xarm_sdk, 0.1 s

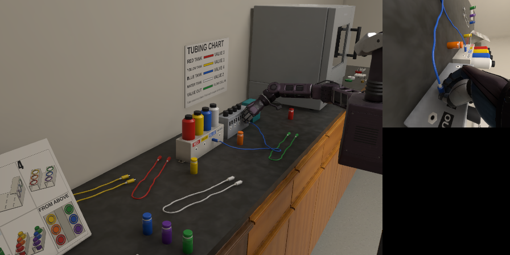R 633 -311 56, 65 -7 -76, 0 100 -9, 6, tips 14 32 104, 20 51 105, 5 49 105, -9 36 47, -18 35 43. Base. Camera -93 1265 653, 52 -78 -35, -83 -56 1
arm.set_servo_cartesian([632.6, -311.5, 56.2, -173.3, 40.1, -175.5])
arm.set_gripper_position(65)
arm.move_thumb(14.2, 31.6, 103.8)
arm.move_index(19.6, 51.5, 105.0)
arm.move_middle(4.7, 49.2, 104.8)
arm.move_ring(-8.6, 36.0, 46.7)
arm.move_little(-18.1, 34.7, 43.0)
base.move(0.0, 0.0, 0.0)

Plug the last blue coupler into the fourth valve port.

arm.set_servo_cartesian([631.4, -311.0, 55.1, -173.2, 40.1, -175.6])
arm.set_gripper_position(0)
arm.move_thumb(16.9, 58.3, 90.8)
arm.move_index(17.3, 37.9, 99.8)
arm.move_middle(4.5, 36.5, 98.1)
arm.move_ring(-8.9, 35.5, 47.0)
arm.move_little(-17.8, 34.7, 43.0)
base.move(0.1, 0.0, 0.0)
